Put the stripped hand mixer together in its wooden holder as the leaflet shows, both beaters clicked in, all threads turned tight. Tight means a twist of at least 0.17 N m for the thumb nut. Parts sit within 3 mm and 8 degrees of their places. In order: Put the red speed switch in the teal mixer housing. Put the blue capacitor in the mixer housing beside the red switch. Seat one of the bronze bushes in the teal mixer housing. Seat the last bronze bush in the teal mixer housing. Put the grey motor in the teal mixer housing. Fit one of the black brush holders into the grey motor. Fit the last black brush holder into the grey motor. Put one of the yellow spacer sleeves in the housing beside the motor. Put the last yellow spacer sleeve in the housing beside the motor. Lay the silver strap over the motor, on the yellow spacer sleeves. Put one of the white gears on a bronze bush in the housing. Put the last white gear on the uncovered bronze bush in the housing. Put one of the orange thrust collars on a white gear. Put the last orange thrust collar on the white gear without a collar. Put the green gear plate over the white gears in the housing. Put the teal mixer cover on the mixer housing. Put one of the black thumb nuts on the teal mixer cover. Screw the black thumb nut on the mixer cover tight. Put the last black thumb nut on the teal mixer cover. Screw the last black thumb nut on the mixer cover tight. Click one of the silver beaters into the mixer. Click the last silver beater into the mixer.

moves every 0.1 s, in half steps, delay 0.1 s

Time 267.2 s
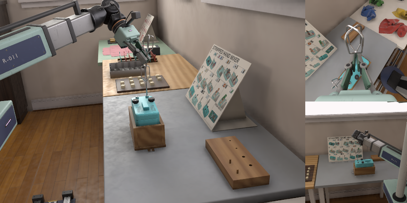C521 R482564523559565452437500422004e432533534

R441568611485490479500
R461596578489494486500
R480612543
R493606516
R498586504
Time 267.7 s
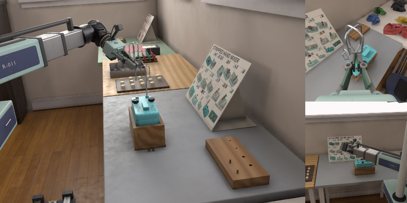C521 R473578542569552449441500419004e422549548

R500560500
R500536500
R500518500
hold
hold
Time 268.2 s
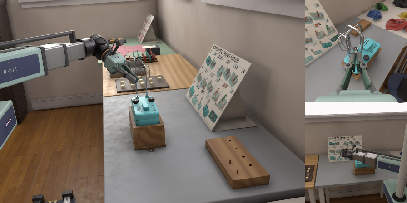C521 R473590542568553450441500419004e422559549

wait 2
R500502498
R500504498
R500510498
R500512498
R500514500
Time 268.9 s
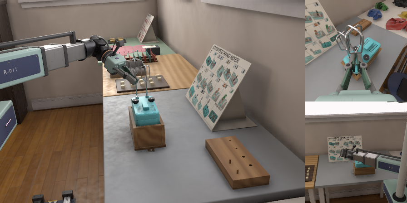C521 R473591542568553450441500419004e422560549

R500514500
R500514500
R498516500
R498516500
R500516500
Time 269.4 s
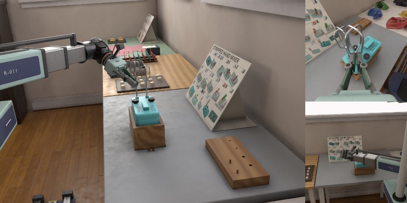C521 R473594542569553450441500419004e422563549

R500518500
R500520500
R500520500
R500518500
R500500500500500500500
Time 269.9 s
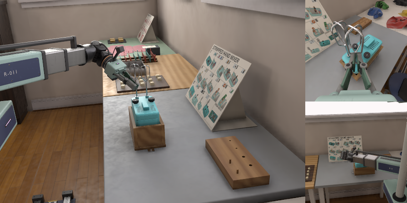C521 R473596542569552449441500419004e422565549

hold
hold
R502498500502500502500
hold
hold
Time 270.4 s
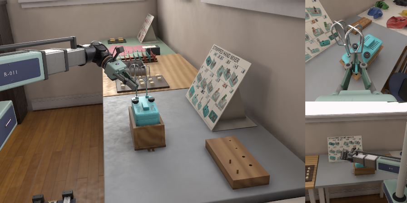C521 R473596542569552450441500419004e422565549

hold
R500504500500498500500
R500510500
R502514500
R502518500
